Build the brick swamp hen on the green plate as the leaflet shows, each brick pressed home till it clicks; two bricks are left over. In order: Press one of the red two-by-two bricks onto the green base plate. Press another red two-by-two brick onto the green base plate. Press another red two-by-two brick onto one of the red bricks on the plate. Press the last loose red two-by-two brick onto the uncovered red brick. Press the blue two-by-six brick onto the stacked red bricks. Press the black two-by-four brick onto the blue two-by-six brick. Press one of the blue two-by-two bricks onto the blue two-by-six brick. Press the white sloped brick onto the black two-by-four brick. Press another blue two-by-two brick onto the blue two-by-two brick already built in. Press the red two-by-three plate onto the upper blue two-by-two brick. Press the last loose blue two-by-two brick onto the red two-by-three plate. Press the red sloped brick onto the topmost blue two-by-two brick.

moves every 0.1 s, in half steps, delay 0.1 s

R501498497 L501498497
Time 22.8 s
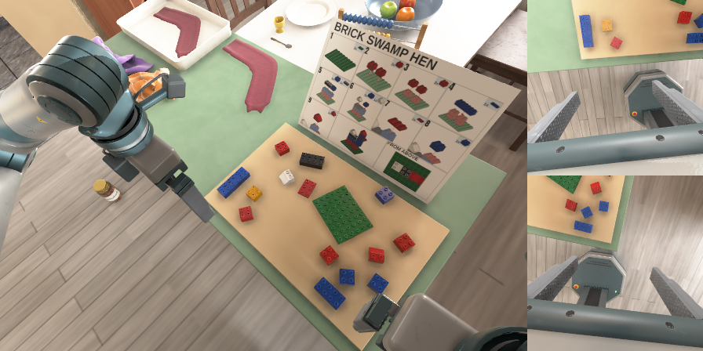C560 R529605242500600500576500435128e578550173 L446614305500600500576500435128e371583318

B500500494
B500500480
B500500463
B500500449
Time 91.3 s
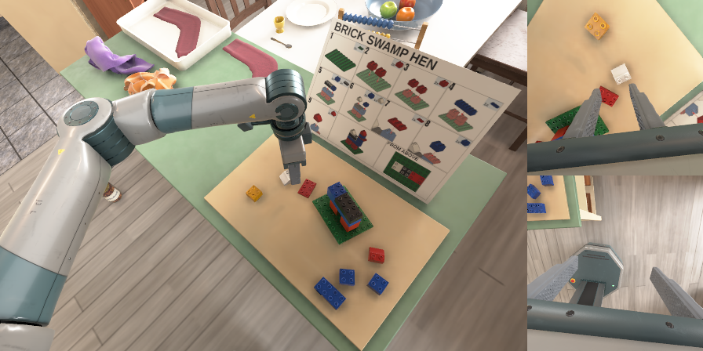C560 R538605197500600500557500418128e576549121 L494662341500600500484500599050e411592327

L478520514500462500500
L482518509500468500500
L487514506501476502500e497502499
L494508502503486501500e503498501
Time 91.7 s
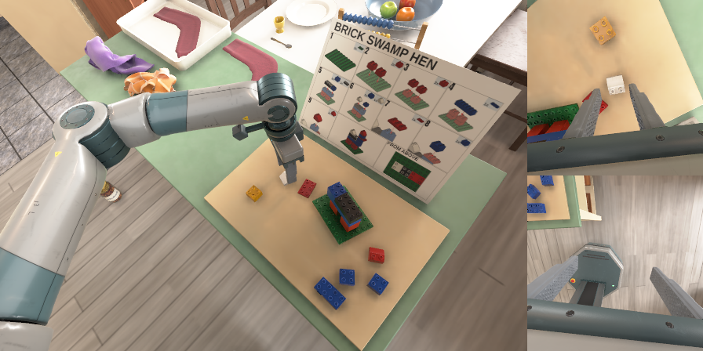C560 R538605197500600500557500418128e576549121 L490666344500600500462501592050e407594327

L497502499502494499500
L498500497500498500500
hold
hold
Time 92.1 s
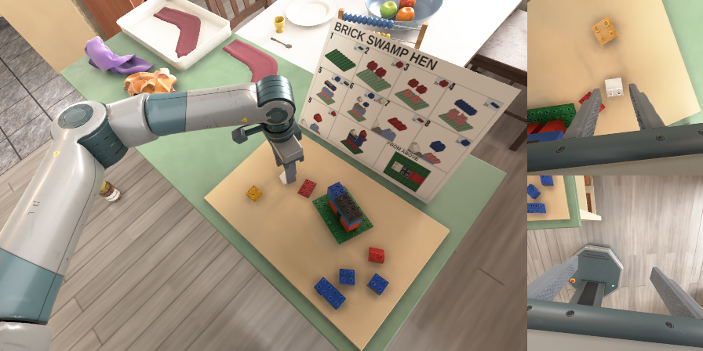C560 R538605197500600500557500418128e576549121 L490667344500600500458500591050e406593327

hold
hold
hold
L502496496
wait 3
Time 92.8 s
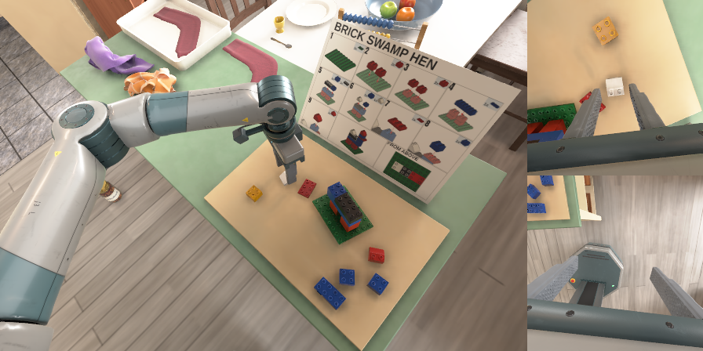C560 R538605197500600500557500418128e576549121 L490667344500600500458500591050e407593327

L498508497
L498520497
L498530497
L501532497
L501526497
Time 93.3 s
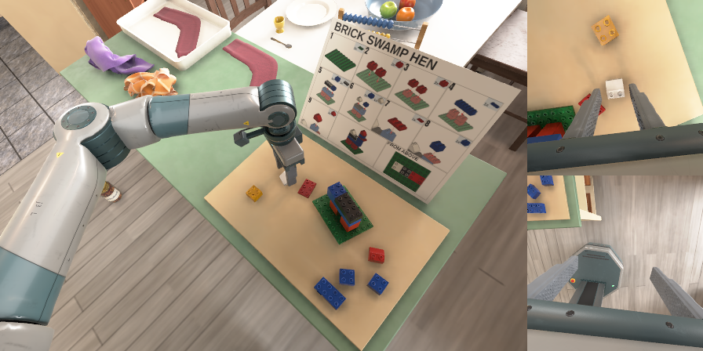C560 R538605197500600500557500418128e576549121 L490670344500600500458500591050e407595327

L499518498
L499510498
hold
hold
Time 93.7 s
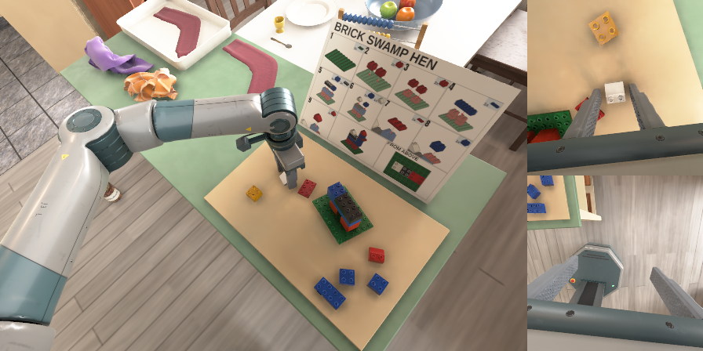C560 R538605197500600500557500418128e576549121 L490674344500600500458500591050e407596327

L499496498502500499460
L499496498502500499460
L499496498500500500468
hold
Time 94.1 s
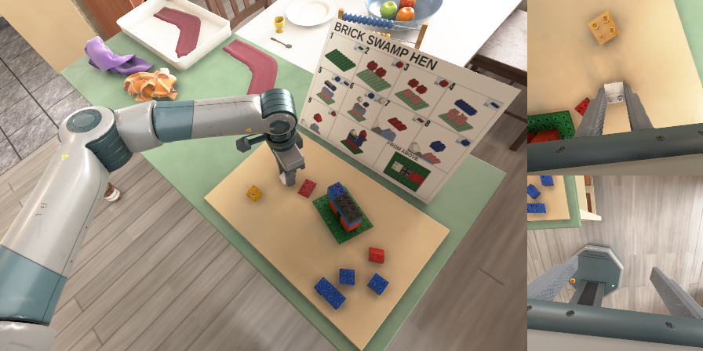C560 R538605197500600500557500418128e576549121 L490674344500600500458500591031e407596327

hold
hold
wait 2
L500480496
L501462494
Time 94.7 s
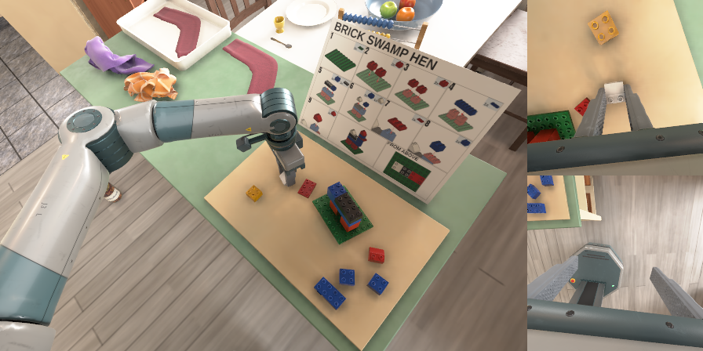C560 R538605197500600500557500418128e576549121 L490674344500600500458500591031e407596327

L506444491500510500500
L511438484500522500500
L521436477500534500500
L527442471500542500500
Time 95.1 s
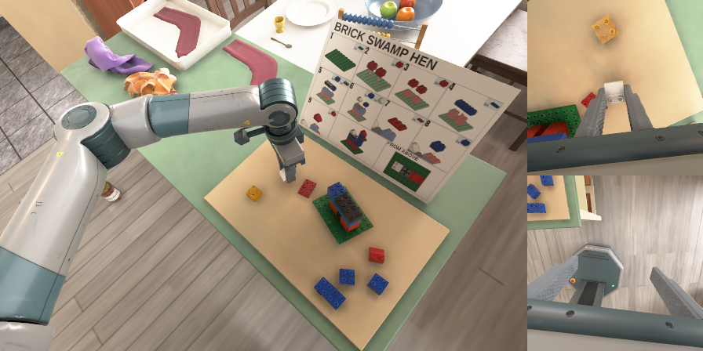C560 R538605197500600500557500418128e576549121 L491666343500600500463500593031e407593327

L532450468500546500500
L536456463500546500500
L536460460500546500500
L538464459500546500500
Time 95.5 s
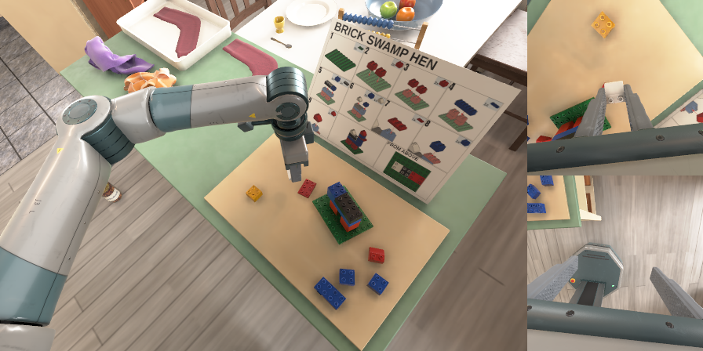C560 R538605197500600500557500418128e576549121 L497657337500600500489500599031e412590327

L538466459500546500500
L540466458500546500500e544484495
L541466457500546500500e546482494
L540468458500546500500e546480494
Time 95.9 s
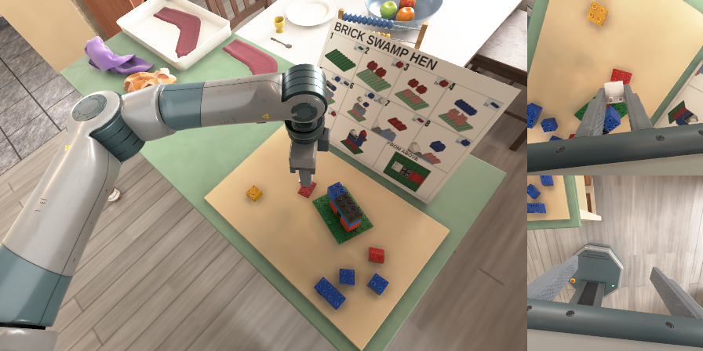C560 R538605197500600500557500418128e576549121 L504651330500600500519500598031e419588327

L541472457500544500500e548486491
L541474457500544500500e551490491
L543476456500546500500
L543480456500546500500
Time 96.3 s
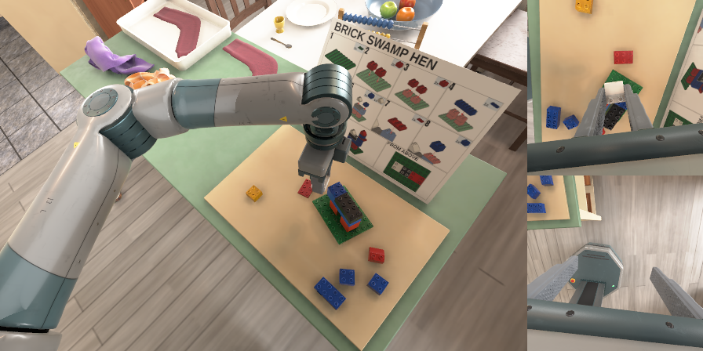C560 R538604197500600500557500418128e576549121 L512646323500600500546500589031e427585326

L545486455500546500500
L544492453500546500500
L544502453500546500500
L541514457500544500500
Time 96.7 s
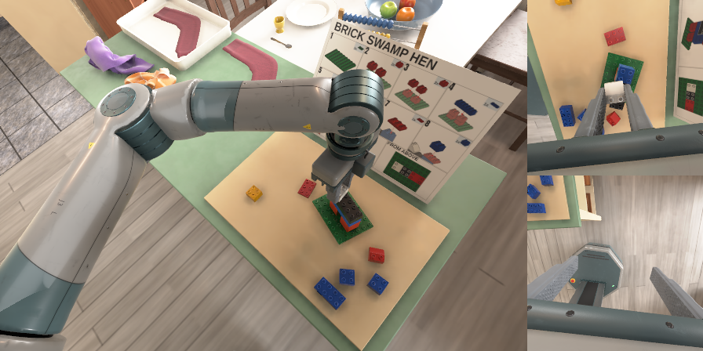C560 R538605197500600500557500418128e576549121 L520644315500600500570500572031e436584324

L532526465500542500500
L522532474499536498500
L510530486501528497500
L505522492501520497500
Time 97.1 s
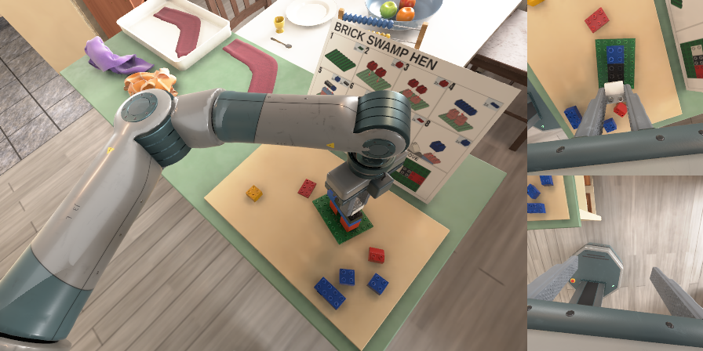C560 R539605196500600500557500418128e576549121 L526648309499600500586500551031e442586321

L501512497
L499504498500504500500
hold
hold
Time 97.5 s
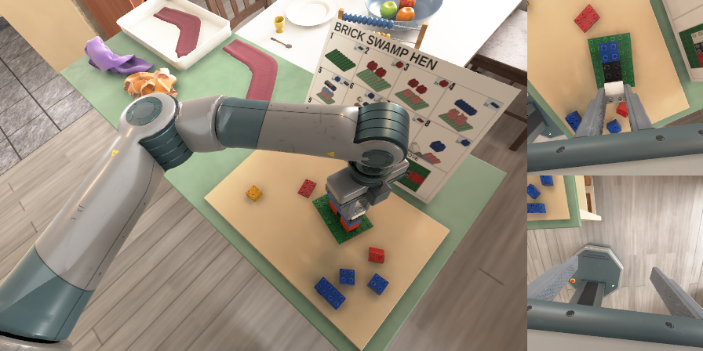C560 R538605196500600500557500418128e576549121 L527651308500600500590499543031e443588321

hold
L497500499
L497504499500502500500
L497506499
L499508498
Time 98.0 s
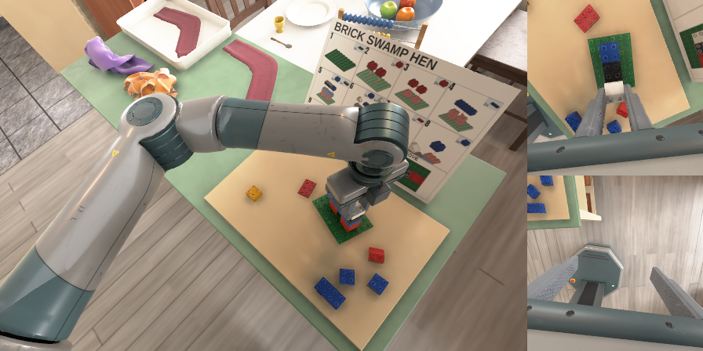C560 R538605196500600500557500418128e576549121 L527652308500600500590500543031e443588321

L499508498
L499508498
L499508498
L499512498
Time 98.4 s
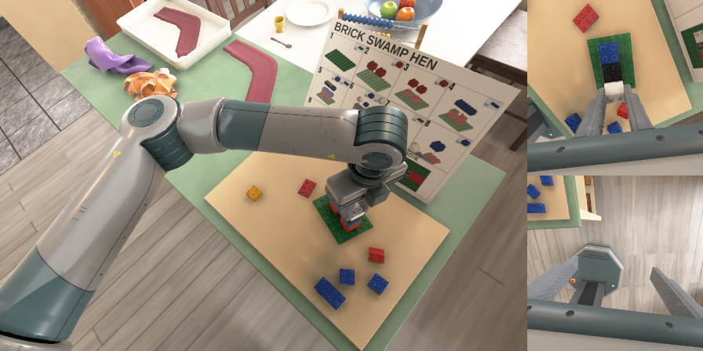C560 R538605196500600500557500418128e576549121 L527653308500600500591500542031e443588321

L499516498
L499518498
L499508498
L499500498
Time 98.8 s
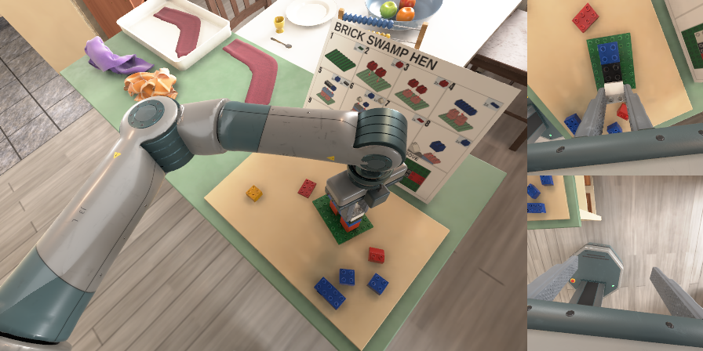C560 R538604196500600500557500418128e576549121 L527654308500600500591500542031e443589321

hold
hold
hold
hold
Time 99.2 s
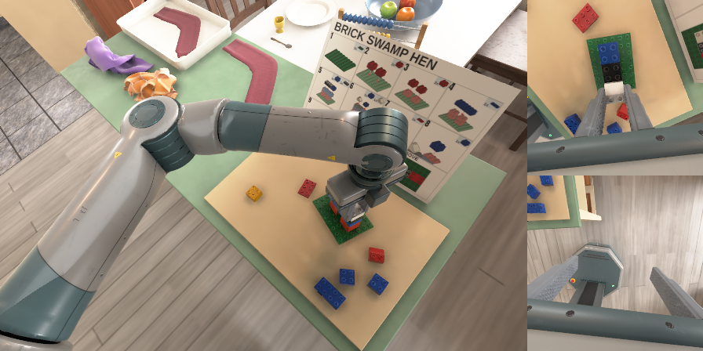C560 R539605196500600500557500418128e576549121 L527654308500600500591500542031e443589321

L496498498500500500519
hold
hold
L499498498
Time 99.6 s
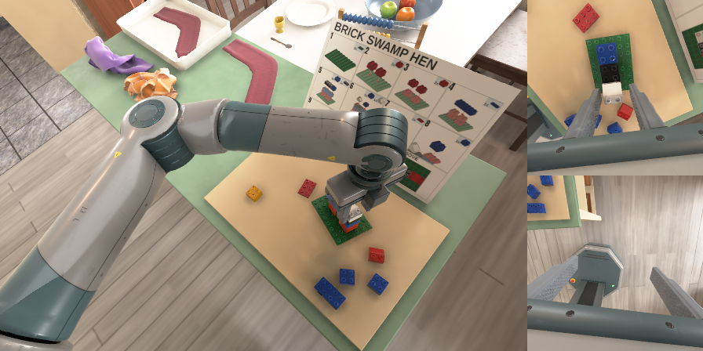C560 R539605196500600500557500418128e576549121 L527654308500600500591500542050e443589321

L499490498
L499478498
L502456492500496500500
L504432481500490500500
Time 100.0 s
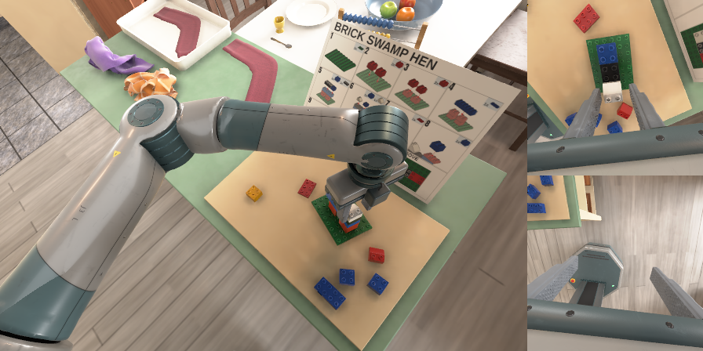C560 R538605196500600500557500418128e576549121 L527652308500600500591500542050e443588321

L511440458500484500500
L519480429500478500500
L524526411500474500500
L527554405500472500500
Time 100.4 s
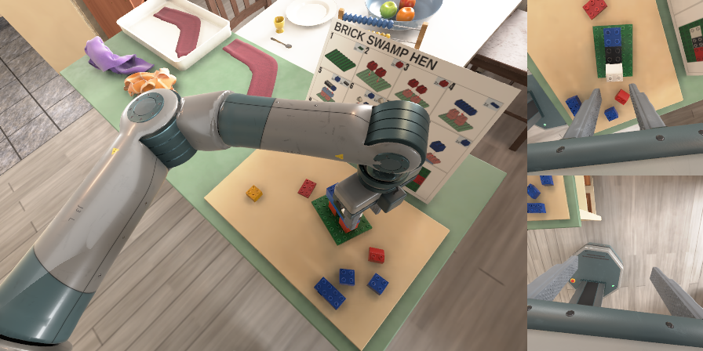C560 R538604196500600500557500418128e576549121 L529645300500600500585500552050e446584320

L525566406500472500500
L524570407500472500500e549538473
L522568415500474500500e547538473
L519562429499476498500e541536474
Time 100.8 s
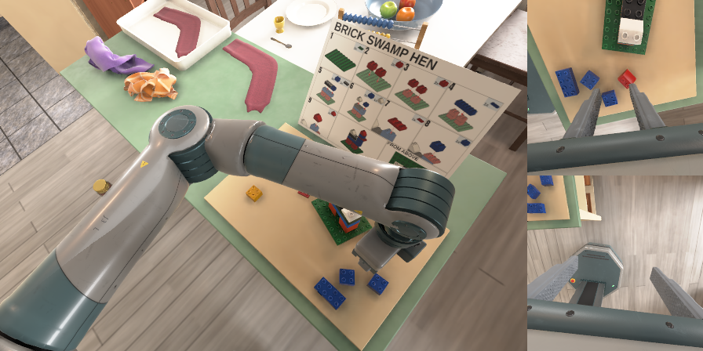C560 R539604196500600500557500418128e576549121 L534657283500600501575500566050e455590316

L513552446499482498500e534530479
L507538467499488498500e518526487
L503524482500492500500e509520492
Le508508495
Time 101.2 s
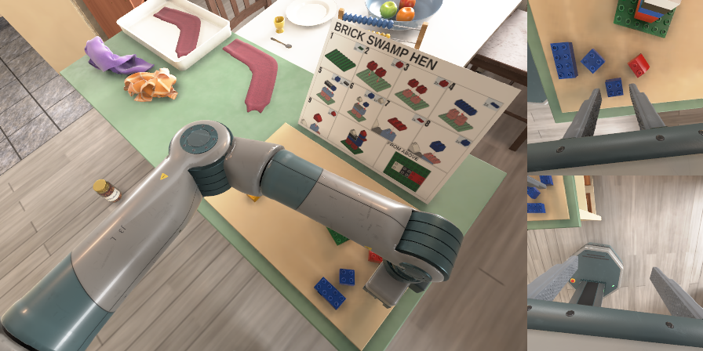C560 R539605196500600500557500418128e576549121 L537666274500600500567500574050e461596312

hold
hold
hold
hold
hold
